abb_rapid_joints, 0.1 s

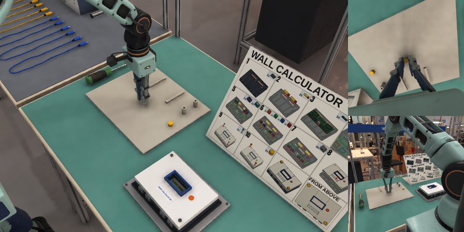R joints -16 50 -9 89 11 42 8, 576 90 40, 0 0 -100, 10 99 0, 15. Torso joints 425. Base. Camera 140 -582 790, 44 52 -73, 76 -65 0
MoveAbsJ [-15.9,49.6,-9.4,89.2,10.8,42.0,7.7], vmax, fine, tool0;
g_MoveTo 14.8;
Set_torso [425.2];
Set_base [0.0,0.0,0.0];

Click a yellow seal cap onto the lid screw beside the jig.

MoveAbsJ [-15.5,45.5,-9.9,90.1,9.9,45.2,7.0], vmax, fine, tool0;
g_MoveTo 7.2;
Set_base [0.1,-0.1,0.0];
